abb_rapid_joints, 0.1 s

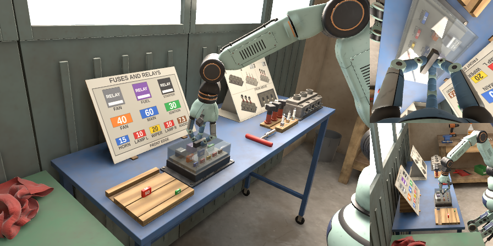R joints -28 15 99 -12 50 34, 446 216 100, 15 -1 -99, 99 2 15, 6, tips 0 -18 145, 4 6 146, -5 6 146. Torso joints 186. Base. Camera -95 867 507, 63 -67 -38, -72 -70 4
MoveAbsJ [-28.2,15.1,98.6,-12.5,50.5,33.8], vmax, fine, tool0;
g_MoveTo 6.1;
Set_thumb [0.0,-18.0,145.2];
Set_index [4.4,5.7,145.7];
Set_middle [-5.5,5.7,145.6];
Set_torso [186.0];
Set_base [0.0,0.0,0.0];

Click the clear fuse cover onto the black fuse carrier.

MoveAbsJ [-27.9,17.0,99.1,-12.9,48.4,34.2], vmax, fine, tool0;
g_MoveTo 19.1;
Set_thumb [0.0,4.2,132.9];
Set_index [-21.1,-11.9,123.1];
Set_middle [20.3,-12.0,122.8];
Set_base [0.3,0.1,0.0];
